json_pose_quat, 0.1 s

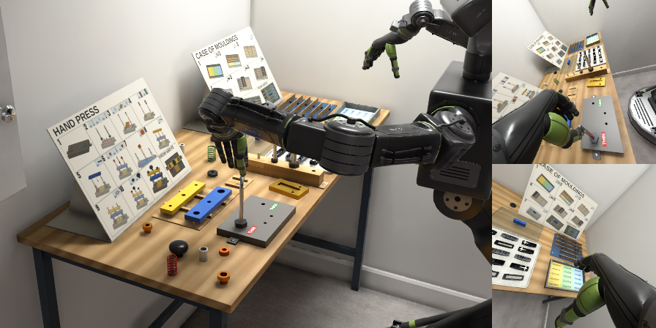R 341 -417 232, 0 0 -100, 94 -35 0, 96, tips 15 -12 123, 21 106 124, 4 106 125, -13 107 122, -28 104 102. L 463 323 183, -15 -11 -98, -43 90 -3, 23, tips 15 -28 124, 21 -66 125, 4 -66 125, -12 -66 122, -27 -68 109. Base. Camera -113 1522 828, 39 -81 -43, -90 -44 2
{"right": {"position": [0.341, -0.417, 0.232], "rotation": [0.000, 0.822, 0.569, 0.003], "gripper": 0.096, "thumb": [0.015, -0.012, 0.123], "index": [0.021, 0.106, 0.124], "middle": [0.004, 0.106, 0.125], "ring": [-0.013, 0.107, 0.122], "little": [-0.028, 0.104, 0.102]}, "left": {"position": [0.463, 0.323, 0.183], "rotation": [0.088, 0.218, -0.971, 0.037], "gripper": 0.023, "thumb": [0.015, -0.028, 0.124], "index": [0.021, -0.066, 0.125], "middle": [0.004, -0.066, 0.125], "ring": [-0.012, -0.066, 0.122], "little": [-0.027, -0.068, 0.109]}, "base": [0.000, 0.000, 0.000]}

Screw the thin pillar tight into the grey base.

{"left": {"position": [0.462, 0.322, 0.187], "rotation": [0.100, 0.420, -0.900, 0.069], "thumb": [0.015, -0.028, 0.125], "little": [-0.027, -0.069, 0.109]}}
